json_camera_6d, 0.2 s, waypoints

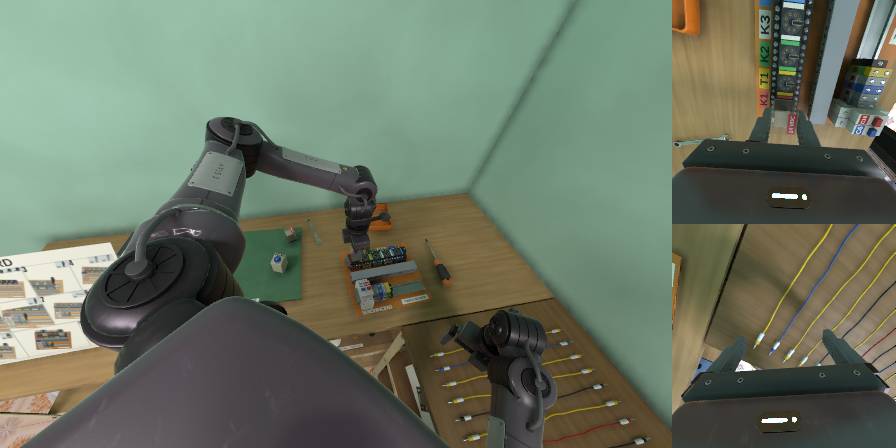R 333 340 569, 0 67 74, 73 51 -46, 110. L 68 93 759, 3 66 75, 21 73 -65, 34. Base. Head 43 48. Camera 711, 0 -67 -75
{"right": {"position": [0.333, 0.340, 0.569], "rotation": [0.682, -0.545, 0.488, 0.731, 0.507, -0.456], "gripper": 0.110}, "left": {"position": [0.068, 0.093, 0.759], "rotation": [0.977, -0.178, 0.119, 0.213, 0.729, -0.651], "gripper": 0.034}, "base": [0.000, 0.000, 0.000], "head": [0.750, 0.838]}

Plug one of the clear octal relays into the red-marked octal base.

{"right": {"position": [0.333, 0.340, 0.569], "rotation": [0.682, -0.545, 0.488, 0.731, 0.506, -0.456], "gripper": 0.110}, "left": {"position": [0.069, 0.095, 0.762], "rotation": [0.976, -0.191, 0.104, 0.212, 0.730, -0.650], "gripper": 0.000}, "base": [0.000, 0.000, 0.000], "head": [0.750, 0.838]}
